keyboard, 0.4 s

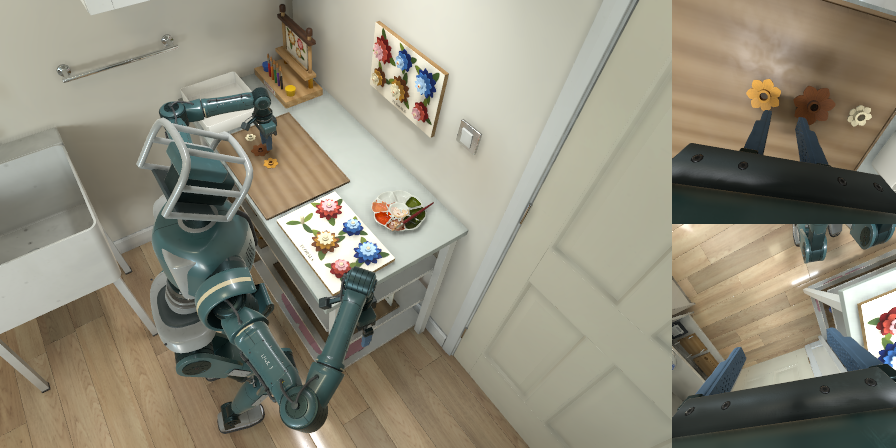R 75 1153 581, -1 100 1, -40 -1 92, 110. L -242 1254 1384, 0 100 -1, -53 1 85, 34. Base. Camera 1335, 2 78 62, 100 -2 0

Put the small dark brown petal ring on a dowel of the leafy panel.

L> a30 f3 w33 e2
